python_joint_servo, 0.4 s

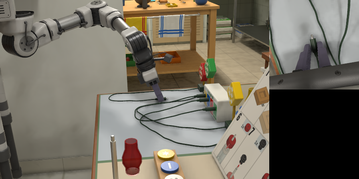R joints -28 101 97 115 103 73 105, 704 -241 15, 33 -10 -94, -28 -96 0, 16. Torso joints 544. Camera 283 -1351 496, 26 90 -35, 95 -30 -5
arm.servo_j([-0.480, 1.760, 1.693, 2.006, 1.797, 1.270, 1.835])
arm.gripper.move(0.016)
torso.move(0.544)

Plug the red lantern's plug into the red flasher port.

arm.servo_j([-0.477, 1.765, 1.687, 2.000, 1.788, 1.273, 1.840])
arm.gripper.move(0.000)
